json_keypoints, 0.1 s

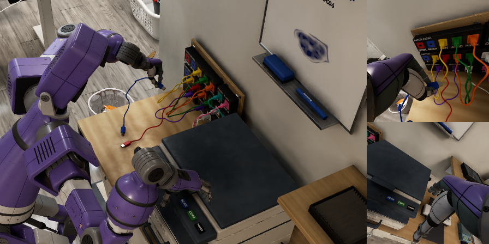R 341 -482 459, 0 0 -100, 100 0 0, 96, tips 15 -12 123, 21 106 124, 4 106 125, -13 107 122. L 535 223 239, 15 -20 -97, -80 -61 0, 3, tips 18 -33 124, 16 -58 125, 7 -45 63, -10 -43 56. Base. Camera -61 -1308 1675, 30 64 -71, 92 -38 4
{"right": {"points": [340.8, -481.6, 578.7, 282.6, -481.6, 458.8, 398.6, -481.5, 458.7], "thumb": [14.9, -12.0, 123.1], "index": [21.1, 105.6, 124.2], "middle": [3.9, 106.3, 125.3], "ring": [-12.5, 106.7, 121.6]}, "left": {"points": [516.5, 246.4, 354.9, 525.5, 215.9, 238.6, 543.7, 229.8, 238.6], "thumb": [17.6, -33.4, 124.1], "index": [15.8, -57.7, 125.4], "middle": [6.6, -44.8, 62.8], "ring": [-10.2, -43.1, 55.5]}, "base": [0.0, 0.0, 0.000]}

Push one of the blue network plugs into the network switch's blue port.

{"right": {"points": [340.7, -481.5, 578.8, 282.5, -481.4, 458.9, 398.5, -481.4, 458.7]}, "left": {"points": [529.7, 267.0, 338.4, 552.7, 238.0, 223.8, 564.7, 254.0, 223.9], "thumb": [19.3, -63.3, 111.1], "index": [21.9, -28.8, 110.5], "middle": [6.5, -44.9, 62.8], "ring": [-10.2, -42.8, 55.9]}}
